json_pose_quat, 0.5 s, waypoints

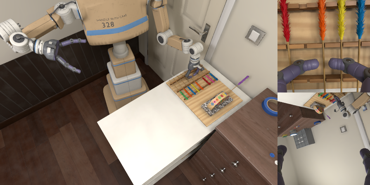R 404 -251 491, 28 88 -37, -85 41 33, 126, tips 0 -74 146, 0 74 147. L 420 408 48, 17 4 -98, 24 -97 0, 14, tips 0 16 130, 0 -15 130. Base. Camera 1042 -173 1062, -52 15 -84, 33 94 -4
{"right": {"position": [0.404, -0.251, 0.491], "rotation": [0.385, -0.361, 0.747, 0.405], "gripper": 0.126, "thumb": [0.000, -0.074, 0.146], "index": [0.000, 0.074, 0.147]}, "left": {"position": [0.420, 0.408, 0.048], "rotation": [0.012, -0.989, -0.121, -0.087], "gripper": 0.014, "thumb": [0.000, 0.016, 0.130], "index": [0.000, -0.015, 0.130]}, "base": [0.000, 0.000, 0.000]}

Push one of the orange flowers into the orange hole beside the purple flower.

{"right": {"rotation": [0.384, -0.360, 0.747, 0.406]}, "left": {"position": [0.421, 0.409, 0.043], "index": [0.000, -0.016, 0.130]}}
